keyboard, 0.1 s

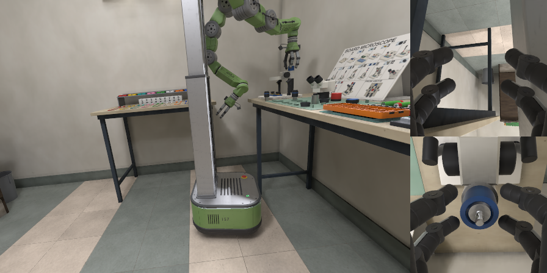R 591 -78 1366, -2 100 -1, -6 1 100, 40, tips 19 -27 146, 18 29 147, -18 29 147, -18 -29 147. L 94 213 1411, -66 74 15, -21 0 -98, 50, tips 18 33 147, 18 -33 147, -18 -33 147, -18 33 147. Base. Camera 943, -2 26 97, 100 8 0

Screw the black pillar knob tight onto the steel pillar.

R> r4 x1 thumb -1 -1 0
